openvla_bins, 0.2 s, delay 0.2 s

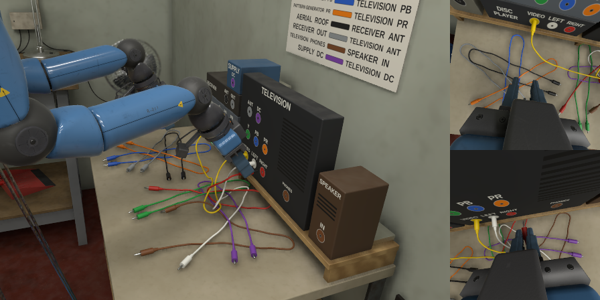R 46 43 859, 49 67 56, 38 41 -83, 11. L -170 -81 1099, 35 77 54, 38 41 -83, 27. Base. Camera 1308, 5 -90 -43

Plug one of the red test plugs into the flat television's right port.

129 129 136 128 128 128 0 128 128 128 128 128 128 74 128 128 128
